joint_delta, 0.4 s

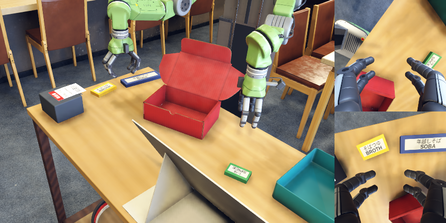R joints 8 -14 68 48 134 128 -32, 502 -257 106, 0 0 -100, -93 37 0, 59, tips 19 -38 138, 18 38 138, -18 37 138, -18 -37 138. L joints 10 -17 61 63 129 136 -33, 472 263 107, 0 0 -100, 88 47 0, 72, tips 19 44 147, 18 -44 146, -18 -44 147, -18 45 147. Torso joints 758. Base. Camera 1312 522 672, -69 -47 -56, -58 81 4

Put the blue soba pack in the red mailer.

R500504497497502498501501t500501500i500499500m500500500r500500500 L499504498497500499502501t500500500i500500500m500500500r500500500 B477525398
